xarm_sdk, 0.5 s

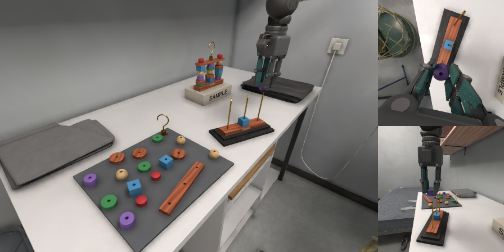R 559 -305 979, 0 1 -100, 82 -57 -1, 29. Camera 457 412 1204, 41 -75 -52, -87 -49 1
arm.set_servo_cartesian([558.7, -304.6, 978.8, -179.4, -0.5, 55.1])
arm.set_gripper_position(217)

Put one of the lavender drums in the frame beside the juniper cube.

arm.set_servo_cartesian([558.7, -323.9, 969.8, -179.5, 0.0, 55.1])
arm.set_gripper_position(138)
